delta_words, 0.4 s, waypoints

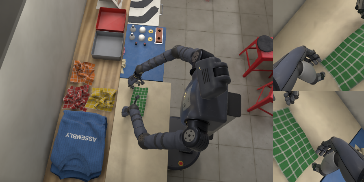R 19 1731 786, 32 95 1, -91 31 -27, 30, tips 15 24 124, 21 69 126, 4 70 125, -13 71 122, -27 72 110. L -24 1732 555, 31 95 -4, 89 -31 -35, 31, tips 15 -24 124, 21 -70 125, 4 -70 125, -13 -70 121, -28 -72 109. Base. Camera 1784, 1 92 39, 100 -1 0

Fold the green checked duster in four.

R left 6 up 26 away 3 tipnear 1 ccw 1 tipleft 4 close 1t500500500i500500500m500500500r500500500l500500500 L left 7 up 25 near 4 tipaway 1 tipleft 4 open 1t500501500i500500500m500500500r500500500l500500500 B500500500
